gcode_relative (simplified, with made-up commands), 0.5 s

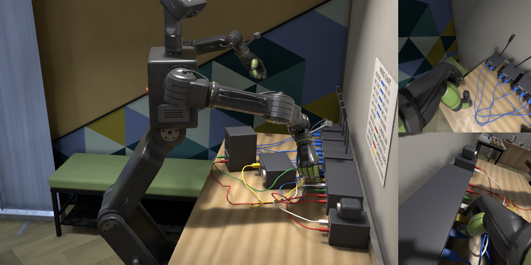R 542 -131 43, 36 -11 -93, -31 -95 -1, 13, tips 15 27 124, 15 66 125, 7 44 73, -10 41 64, -21 39 58. L 421 390 293, 29 -47 -84, -60 -77 23, 16, tips 17 -25 106, 17 -70 108, 6 -44 74, -10 -40 66, -22 -39 60. Base. Camera 13 -1622 794, 6 94 -35, 100 -6 0

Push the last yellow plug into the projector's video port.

T1 G91 G1 X-10.4 Y-6.6 Z24.1 A0.0 B0.0 C0.0 S16.3
T1 M100 (thumb) 0.2 1.0 -0.4
T1 M100 (index) -0.3 -1.1 0.4
T1 M100 (ring) 0.0 -1.2 1.9
T1 M100 (little) -0.3 0.1 2.0
T2 G91 G1 X0.0 Y0.0 Z0.0 A0.0 B0.0 C0.0 S16.7
